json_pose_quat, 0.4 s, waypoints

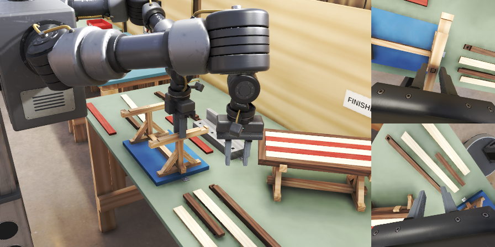R 443 -397 201, 0 0 -100, -86 52 0, 34. L 425 -126 159, 1 0 -100, 1 -100 0, 28. Base. Camera -66 -1016 714, 44 77 -46, 87 -49 1
{"right": {"position": [0.443, -0.397, 0.201], "rotation": [0.000, 0.491, -0.871, 0.000], "gripper": 0.034}, "left": {"position": [0.425, -0.126, 0.159], "rotation": [0.000, 1.000, 0.003, 0.004], "gripper": 0.028}, "base": [0.000, 0.000, 0.000]}

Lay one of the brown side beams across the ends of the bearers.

{"right": {"position": [0.457, -0.460, 0.144], "rotation": [0.000, 0.593, -0.805, 0.000]}, "left": {"position": [0.426, -0.098, 0.189]}}
